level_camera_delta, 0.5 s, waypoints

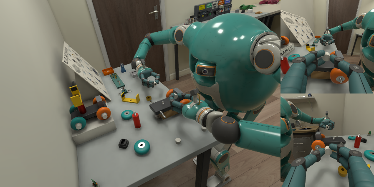R 8 401 701, 38 12 -92, -92 0 -39, 9, tips 0 -13 145, 12 12 145, -12 13 146. L 87 371 510, -38 11 92, 92 0 39, 9, tips 0 13 145, 12 -13 146, -12 -12 146. Base. Camera 489, -9 54 84, 99 16 0

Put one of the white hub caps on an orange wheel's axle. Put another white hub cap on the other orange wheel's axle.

R500500500500500500491t500506498i500495498m500494498 L500501500500500500491t500490496i500509497m500507497 B454546500
